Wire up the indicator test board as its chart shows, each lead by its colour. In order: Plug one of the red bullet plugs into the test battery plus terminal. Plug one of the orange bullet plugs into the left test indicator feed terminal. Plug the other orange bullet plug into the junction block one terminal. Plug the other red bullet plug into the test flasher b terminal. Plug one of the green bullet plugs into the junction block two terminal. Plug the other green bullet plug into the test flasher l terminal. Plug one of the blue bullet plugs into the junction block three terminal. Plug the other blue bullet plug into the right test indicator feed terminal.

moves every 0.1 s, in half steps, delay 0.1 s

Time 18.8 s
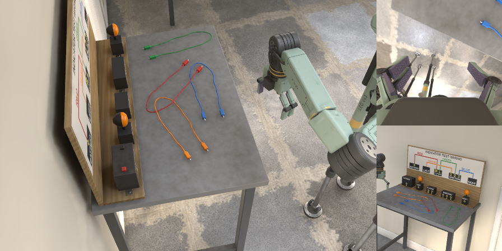C550 R564736474500600500446500584120e595693392

hold
B501498498
B503494494
B506488488
B509481482
B511476477
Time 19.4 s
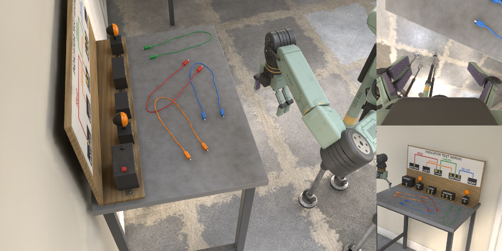C550 R560736480500600500449500586120e591694395

B513470472
B515466468
B516463464
B517460461
B518459460
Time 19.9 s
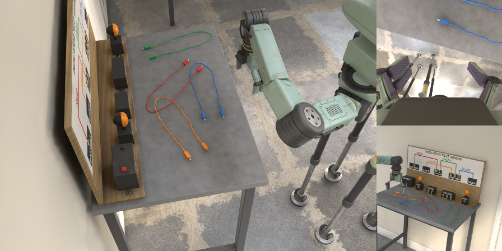C550 R545736507500600500459500591120e567693418

B519459460
B518459460
B518459461
B517461462
B516464465
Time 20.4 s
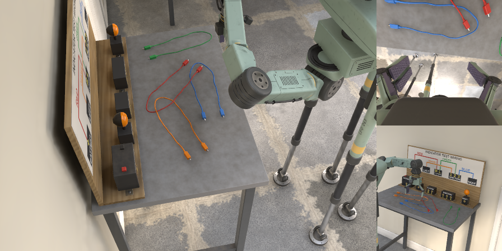C550 R530736544500600500473500596120e539693452

B513469470
B512474475
B510479479
B507484485
B504491491
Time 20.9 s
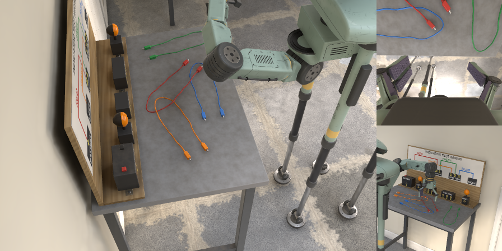C550 R524736570500600500483500599120e522693480

hold
hold
hold
hold
hold
hold
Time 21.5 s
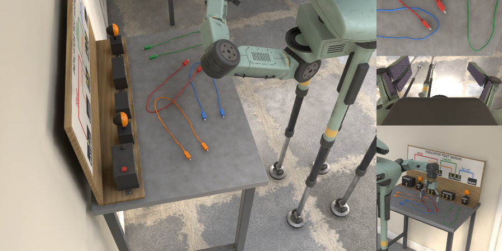C550 R524736572500600500484500599120e520693484

R499500498500496500460
R497502497500486500460
R493506495498466501460
R491508492498444501460e502502493
R487510488500420503460e502506487
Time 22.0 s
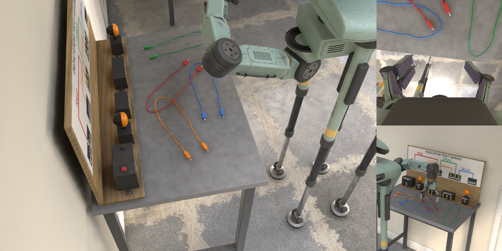C550 R523736571500600499466501594105e521692483

R481514484500404503460e505504488
R480516483497396503460e504504489
R481516484497392503460e505500490
R481514484496392501460e501506492
R482514482496388501464e502504490
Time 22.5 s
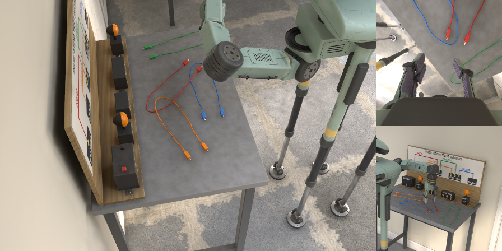C550 R518740567499600496404500529060e522693480

R482516482497392500500e502506490
R480516483497392500500e508500488
R481516484496392498500e505506488
R481514484496394498500e507504486
R483514483497394497500e504512480
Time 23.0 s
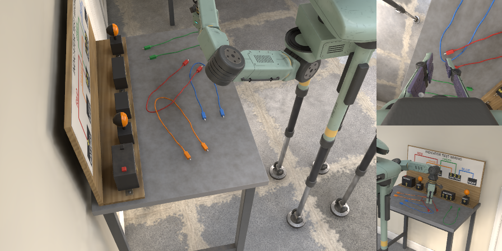C550 R513745563505600495425500434028e523694477

R483514483499394498500e507510478
R481516484499392498500e508516475
R481516484499390496500e513510473
R481518484500390494500e514516470
R481520484500392497500e518510469
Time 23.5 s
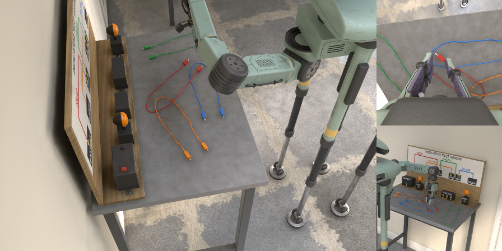C550 R508749558511599502517500401028e525697471

R483528486502404499500e511526470
R484534487502416499500e512522471
R488536492502438499500
R493530495500462500500
R497518497500482500500
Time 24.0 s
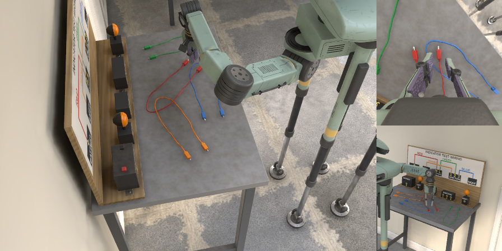C550 R504757555508599510580500440028e529702464

R499508498
hold
hold
R500500500
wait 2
R503500503
R508500509
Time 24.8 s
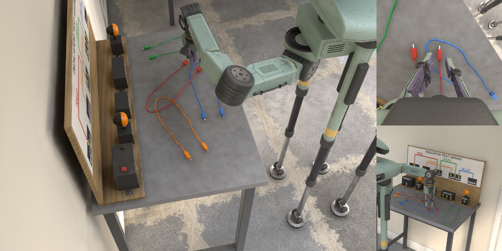C550 R503759555507599511583500444028e529702463

R518500527
R528502542500498500500
R536508554
R537516555
R529528543
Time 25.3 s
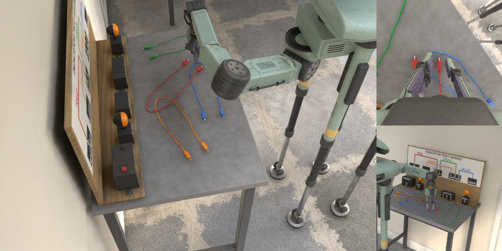C550 R509760563507599510583500444028e526699469

R519538526
R508532509
R501520502e495516497
R492510491
R486504480
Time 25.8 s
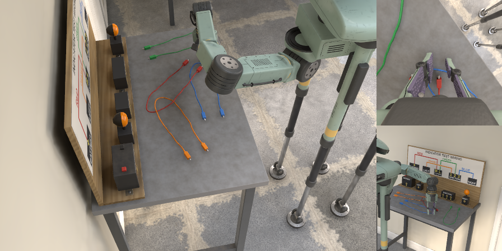C550 R513767570507599510583500444028e522701474

R478502469
R473502460
R471504457
R471504457
R475504461
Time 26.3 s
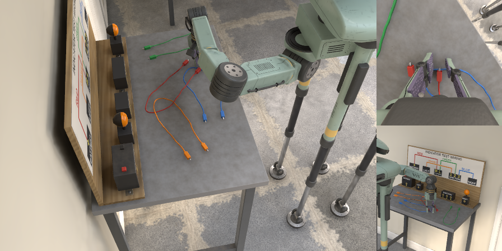C550 R508767562507599511583500444028e526703467

R480504467
R485502476
R491504487
hold
hold
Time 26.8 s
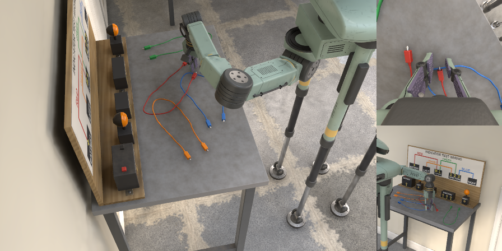C550 R504767555507599511583500444028e529704463

hold
hold
hold
hold
hold
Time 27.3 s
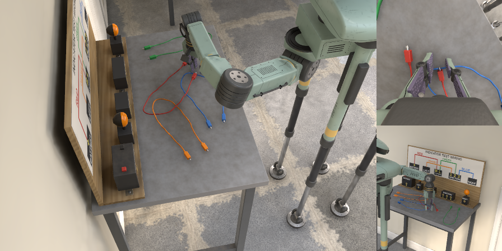C550 R504767555507599511583500444028e529704463

hold
R496502493500498500500
R494504487500496500500
R488504474499492498500
R480504459499486498500
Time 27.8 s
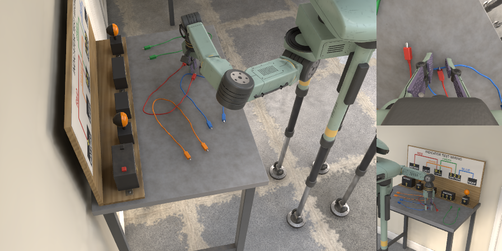C550 R503767553507599511584501446028e530704462

R478506453500484500500
R480506459500486500500
R485504470499492498500
R491504484499496498472
R495506494
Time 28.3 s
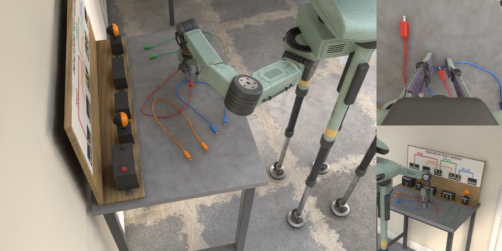C550 R498767544506599512589500454028e535705456

R495506497
hold
R496506498
hold
hold
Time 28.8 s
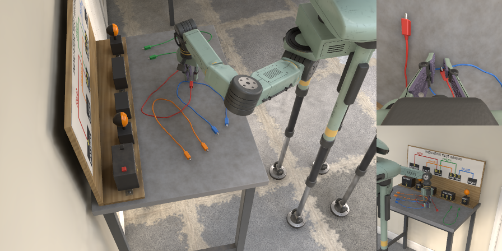C550 R497767544505599512589501455016e535705456

hold
hold
hold
hold
hold
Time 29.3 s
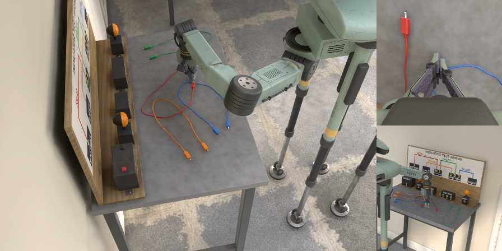C550 R497768544506599512589500455000e535705456

hold
hold
hold
R502498499499500498528
R500492497
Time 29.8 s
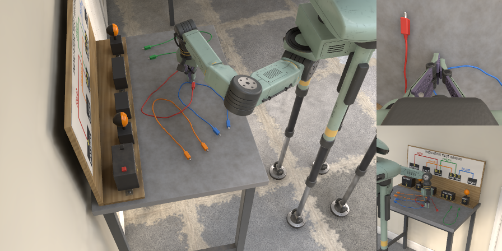C550 R497768544506599512589500455000e535705456

R500476494500496500500e506496495
R501462486500488500500
R501462470500476500500
R501472455500466500500
R502484451500462500500
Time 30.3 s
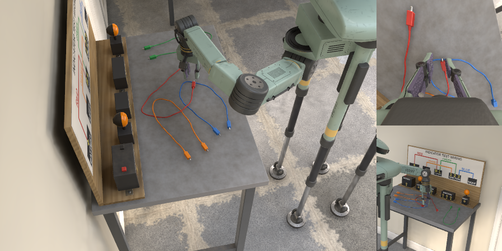C550 R498760539504599512594500467028e539702454

R502494456500466500500
R501498470500478500500
R500500487500490500500
hold
hold
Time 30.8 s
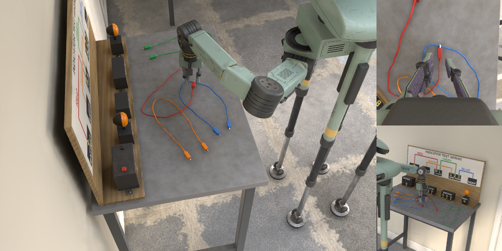C550 R498759531501599513599500488028e548699448

hold
R502504499
R502508499500498500500
R500520500
R500532503500498500500
R501536502
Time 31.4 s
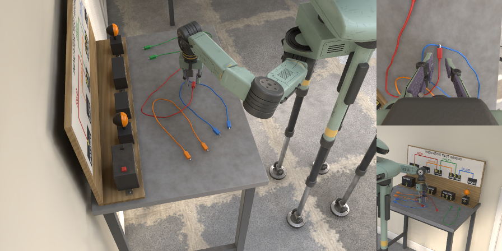C550 R498761531501599513599500489028e548699448

R500532500500498500500
R500518500
R500506500500500500472
R500502500
R500504500
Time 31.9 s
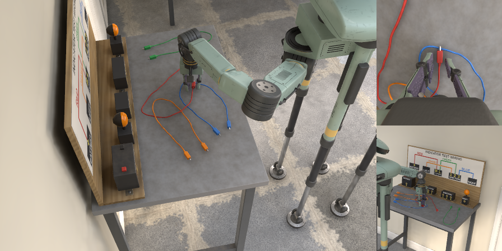C550 R498768531501599513600500490028e547702448

hold
hold
hold
hold
hold
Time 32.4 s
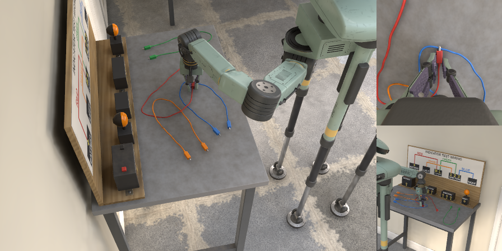C550 R498768531501599513599500490012e547702448

R500496500
R500488497
R498468491500508500500e506500498
R494448484500522500500
R488436468500544500500
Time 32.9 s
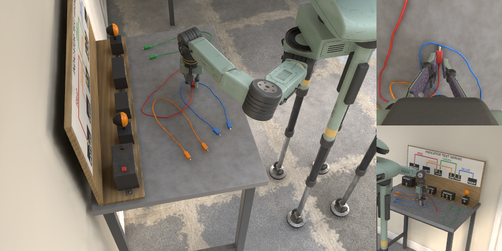C550 R498765531501599513599500488012e548701448

R482436452499566498500
R478454437500586497500
R474474427500600497500
R471490423500604500500e486544493
R471498420498608501500e483546496
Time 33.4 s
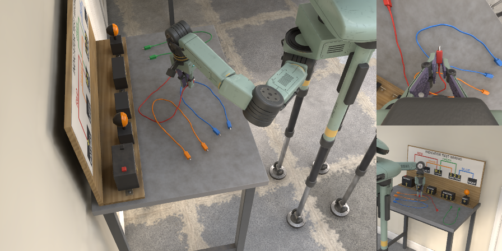C550 R493751517510599510571500430012e548706445

R471502417498612501500
R471502417497612500500e497520497
R471502420497608500500e513474500
R471500423497604500500e528434502
R471500423498604501500e530448498
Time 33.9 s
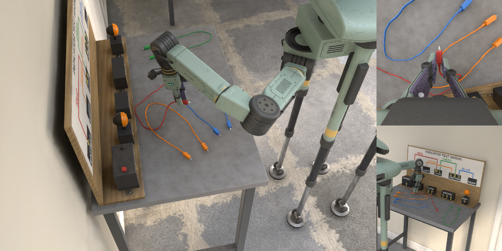C550 R485751495514599497477501403012e548712444

R471500420498606501500e527468495
R469502421500606500500e525492489
R469500418500610500500e526496488
R469500421498608501500e531496487
R471500423498606501500e527506485
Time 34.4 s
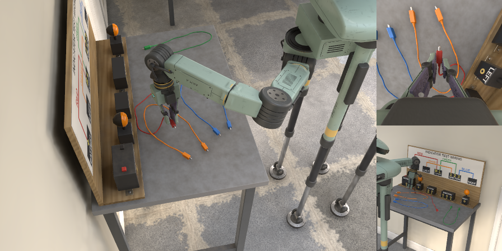C550 R477751473505599487406501466012e555704443

R469500421498608501500
R469502421498610501500
R471504423498608501500
R471508423498608501500
R473518428498598501500
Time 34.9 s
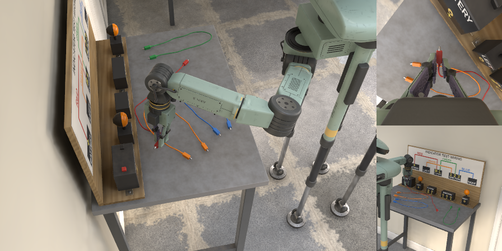C550 R469751452491599489421500561012e561709438

R475530437498588501500
R481536453498570501500
R487534469498546501500
R494524484498524501500
R499510496500508500500
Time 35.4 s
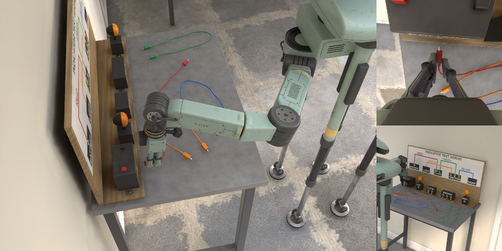C550 R464758437485599497480500598012e561718436

R500504500
hold
hold
hold
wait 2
R492500499
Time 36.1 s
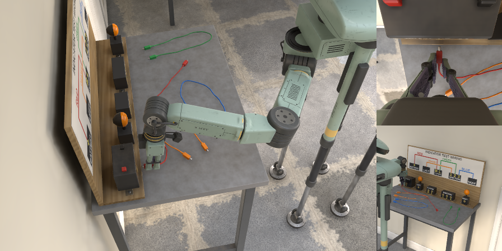C550 R463760436485599498484500599012e561719436

R483498496
R478498495
R479500497
R482500497
R479502497498500501500
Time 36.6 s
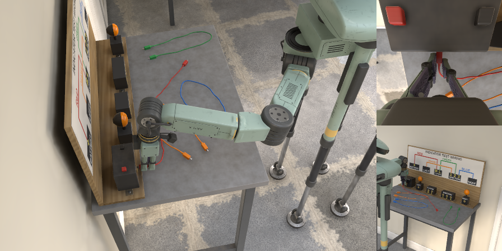C550 R459759435486599498484500599012e557718438

R479502497
R479502497
hold
hold
R494502500
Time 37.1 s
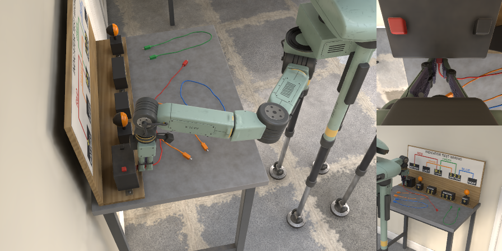C550 R458759435487599498483500599012e554718440

R503502500
hold
hold
hold
hold
R500500500500500500516
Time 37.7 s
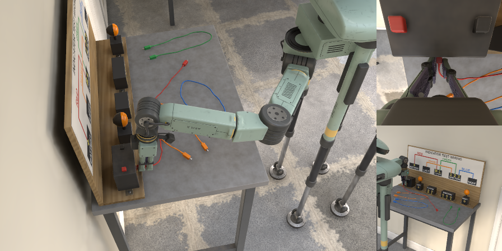C550 R458759435485599497483500599012e555718439

hold
hold
hold
hold
hold
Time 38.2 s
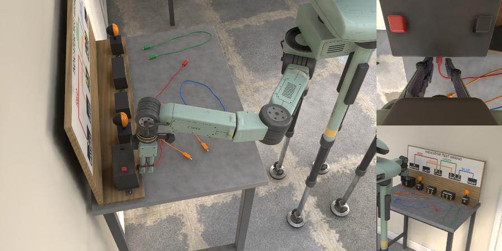C550 R458759435485599497483500599028e555718439

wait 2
R500496500
R500492500
R503480503500490500500
R509468508500478500500
R520464512500456500500
R530470516502436499500
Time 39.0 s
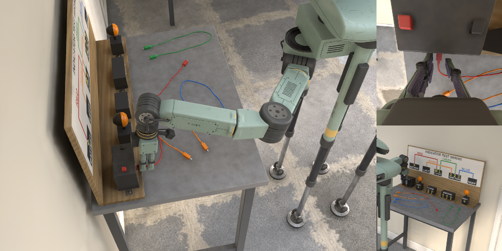C550 R459755436485599496475500597028e556715439

R538480523502418499500
R543492526502406499500
R546498526502402499500
R546500526502404499500
R546500526502400499500
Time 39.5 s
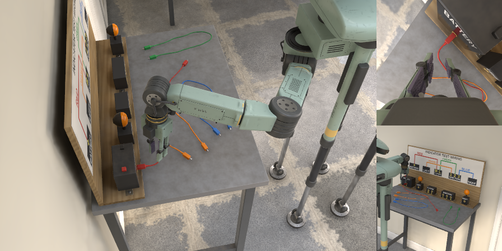C550 R469751442492599488415500553028e562709438

R546502529502400499500e510490499
R546506529502398499500
R545512528503400500500
R539522524503414500500
R534530521502426499500
